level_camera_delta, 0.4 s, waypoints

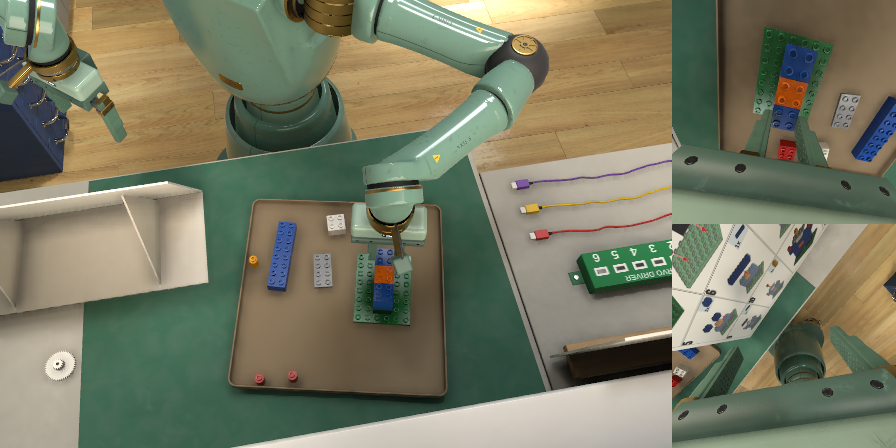R -415 760 619, 0 100 0, -86 0 52, 110. L 60 897 439, 0 100 0, -100 0 8, 29. Base. Camera 978, -2 88 48, 100 2 0

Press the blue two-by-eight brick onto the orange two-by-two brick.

R500500500 L500495500500500500501 B500500500
